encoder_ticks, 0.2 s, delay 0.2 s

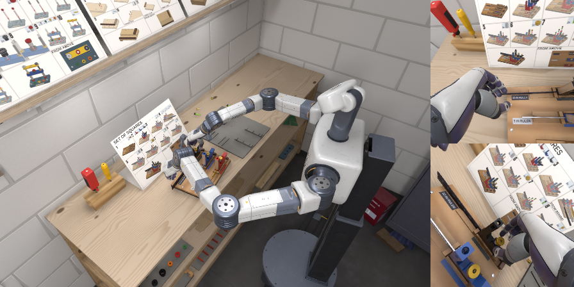R joints 80 23 -87 73 58 -57 41, 697 -61 91, -1 -1 -100, 96 29 -1, 15, tips 15 26 124, 15 68 125, 6 43 74, -10 40 66, -22 39 59. L joints 86 36 -87 77 76 -62 67, 690 153 147, -13 -40 -91, -94 -25 24, 18, tips 15 -31 124, 21 -64 125, 4 -63 125, -12 -64 122, -27 -66 110. Torso joints 728. Base. Camera 172 970 1253, 26 -67 -70, -93 -36 -1
2955,2308,1056,2884,2705,1397,2516,15,15,26,124,15,68,125,6,43,74,-10,40,66,-22,39,59,3026,2459,1054,2919,2909,1342,2813,18,15,-31,124,21,-64,125,4,-63,125,-12,-64,122,-27,-66,110,728,0,0,2048

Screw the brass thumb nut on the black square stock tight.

2943,2320,1089,2801,2981,1482,2013,7,15,31,124,15,63,125,6,43,74,-10,40,66,-21,39,59,3026,2460,1054,2919,2909,1342,2813,18,15,-31,124,21,-64,125,4,-63,125,-12,-64,122,-27,-66,110,728,0,0,2048
